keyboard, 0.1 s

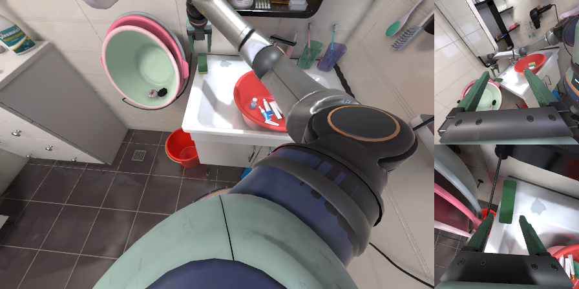R -69 341 655, -5 90 44, 99 0 13, 58. L -269 105 88, 67 7 74, 67 39 -63, 80. Camera 539, 0 87 49, 100 0 0

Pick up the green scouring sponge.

-
